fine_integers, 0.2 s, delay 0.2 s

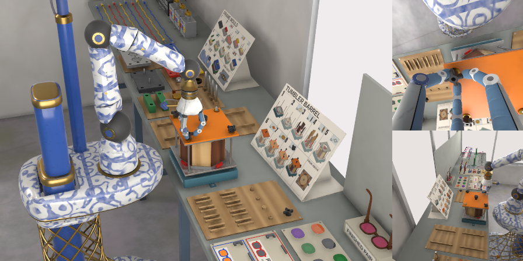R 318 -44 223, -2 -3 -100, 68 73 -3, 24, tips 0 -22 147, 16 9 146, -17 9 146. Base. Camera -224 -1748 1349, 27 80 -53, 95 -32 0
31845,-4377,22347,-11460,-29182,463,2382,0,-2188,14652,1605,870,14577,-1734,911,14557,0,0,0

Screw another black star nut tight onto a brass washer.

32051,-4499,22104,-16988,-26266,341,891,0,303,13361,-762,-920,12905,548,-686,12977,-15,17,4
